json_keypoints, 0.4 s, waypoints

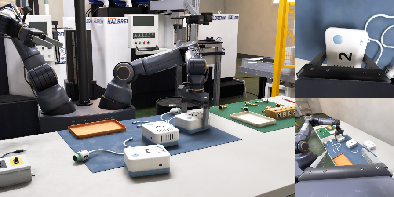R 328 -153 352, 39 84 -38, 92 -39 7, 110. L 482 381 38, 0 -1 -100, -94 -33 0, 110. Camera 1726 -245 466, -92 31 -24, 32 95 0
{"right": {"points": [280.8, -253.7, 397.3, 268.0, -127.4, 347.3, 387.2, -178.5, 356.4]}, "left": {"points": [481.9, 381.9, 157.9, 420.8, 359.2, 38.1, 543.1, 402.7, 37.8]}}

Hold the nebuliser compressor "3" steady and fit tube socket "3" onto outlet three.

{"right": {"points": [280.6, -254.0, 397.3, 267.8, -127.7, 347.4, 387.0, -178.9, 356.6]}, "left": {"points": [482.0, 381.5, 221.4, 420.9, 358.9, 101.5, 543.3, 402.4, 101.3]}}
